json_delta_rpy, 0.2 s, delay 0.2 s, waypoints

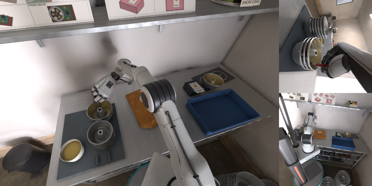R 308 666 1021, -29 68 -68, -95 -28 13, 7, tips 21 52 176, 33 80 177, 9 79 180, -15 61 79, -31 60 72. Base. Head 26 50. Camera 11 194 1645, 58 28 -77, 44 -90 0

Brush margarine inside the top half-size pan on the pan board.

{"arm": {"position": {"x": -70.2, "y": 8.3, "z": 1.6}, "rotation": {"roll": 0.7, "pitch": -0.4, "yaw": -0.5}, "grip": 0.00, "thumb": {"thumb_x": 3.8, "thumb_y": 25.5, "thumb_z": -9.8}, "index": {"index_x": -2.9, "index_y": -16.7, "index_z": -6.8}, "middle": {"middle_x": -0.6, "middle_y": -10.2, "middle_z": -5.2}, "ring": {"ring_x": 0.5, "ring_y": -0.3, "ring_z": 0.0}, "little": {"little_x": 1.3, "little_y": -1.1, "little_z": 0.7}}, "base": {"forward": 0.3, "left": -0.3, "turn_left": 0.0}, "head": {"pan": -0.4, "tilt": -0.1}}
